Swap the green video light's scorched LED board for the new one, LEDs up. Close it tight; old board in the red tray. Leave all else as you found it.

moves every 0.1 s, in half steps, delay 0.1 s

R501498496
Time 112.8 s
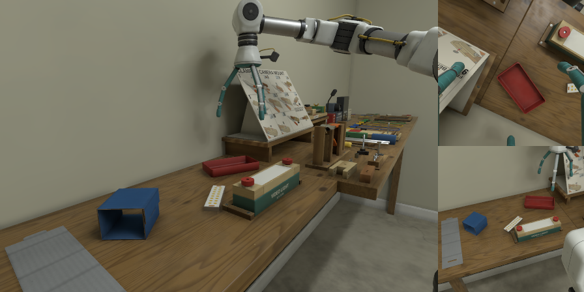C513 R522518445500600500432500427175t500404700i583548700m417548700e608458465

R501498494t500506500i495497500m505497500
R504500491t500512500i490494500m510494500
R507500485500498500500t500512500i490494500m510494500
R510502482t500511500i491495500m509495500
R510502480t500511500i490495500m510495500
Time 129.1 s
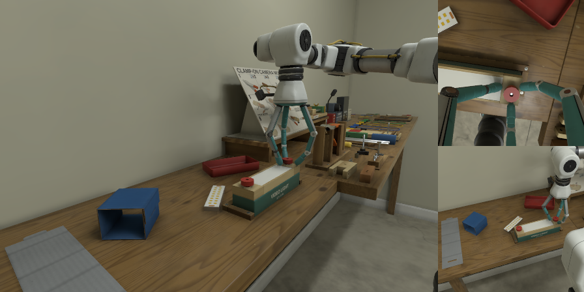C513 R544546404500600500594500535036t500476700i521512699m479512699e605476468

R500498498500654500500
R500498498500652500500
R498498498500652498500e506482499
R501498496500652498500
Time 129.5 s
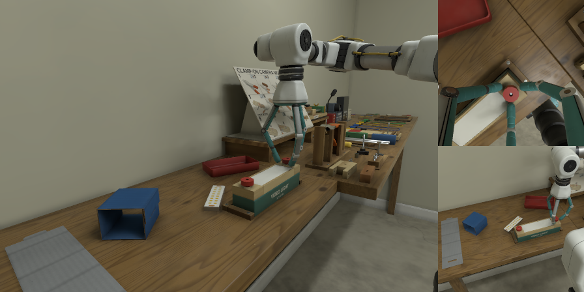C513 R544546405500600500586500449036t500476700i521512699m479512699e606473468

R499498496500654500500
R501498496500654500500t500505500i496498500m504498500e511476498
R500498498500654500500m508495500
R500498498500626500500t500505500i496498500m503498500
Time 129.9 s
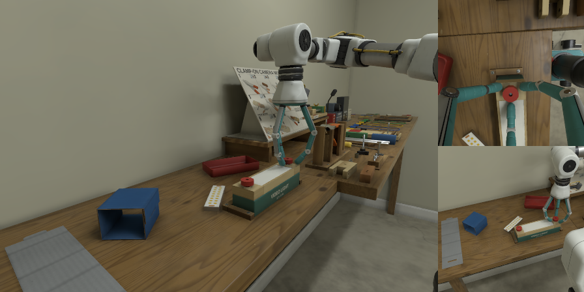C513 R544546404500600500515500401034t500477700i520512699m479512699e606469467

R500498498500580500500t500505500i496498500m503498500
Rt500501500i500500501m500499500
Rt500507497i491495497m509494497
R499498496t500514495i482490493m518489493
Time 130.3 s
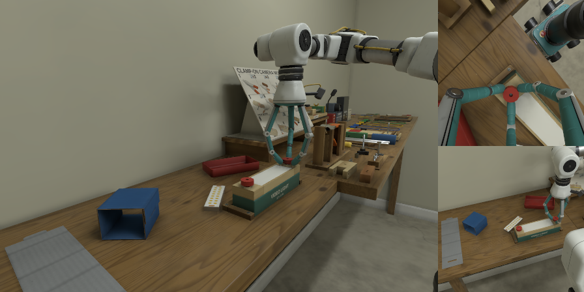C513 R544546405500600500460500408025t500482700i517510700m484510699e606466467

Rt500513495i484491493
R501496496500492500500t500512496i485491494m516490494
R501496496500450500500m515490494
R501496496500402500500
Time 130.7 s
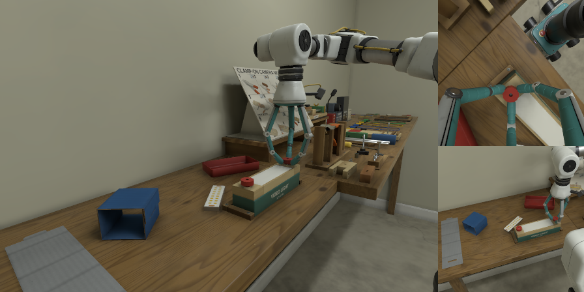C513 R544546405500600500461500408021t500483699i515509699m486509699e606467467

R499496496500366500500i486491495e501518504
R499496496500352500500
R499496496502348500500
R499496496502348500500
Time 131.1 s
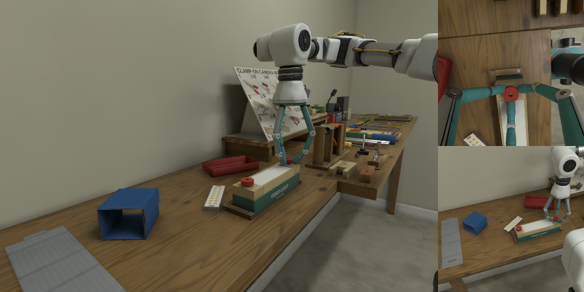C513 R544546405500600499534499406021t500483699i515509699m486508699e606469467

R499496496500348500500t500514495i484489493m518489493
R501496496500346500500t500516495i481487492m520487492e505520505
R501496496500346500500
R500496498500346500500t500518494i478486491m521485491
